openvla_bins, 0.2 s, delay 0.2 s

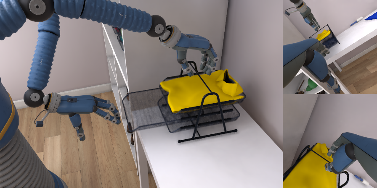R 247 -111 1220, 26 76 60, 92 -38 8, 38, tips 27 43 198, 37 106 200, 7 108 200, -22 108 194. L -195 157 1258, 42 69 59, -88 46 10, 154, tips 27 17 196, 37 -167 198, 7 -168 200, -22 -169 194. Camera 920, -6 -81 -58

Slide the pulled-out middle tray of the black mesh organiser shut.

132 136 134 127 128 128 39 128 129 128 128 126 128 128 126 128 128 126 128 128 128 128 128 128 128 255 128 128 128 128 128 128 128 128 128 128 128 128
